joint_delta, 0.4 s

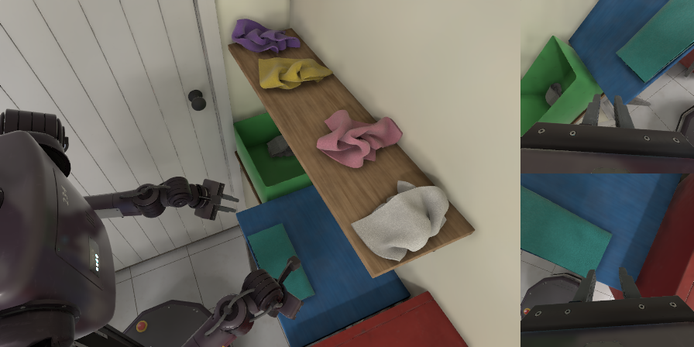R joints -6 8 -20 107 3 -79 -12, 468 -132 893, 35 2 -94, 48 -86 16, 38. L joints -31 9 -10 123 11 -49 -47, 428 199 915, 67 0 -74, -57 -63 -52, 22. Torso joints 851. Base. Camera 335 -364 1800, 20 58 -79, 93 -38 -5

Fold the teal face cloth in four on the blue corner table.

R537424540429528470536500 B500500500
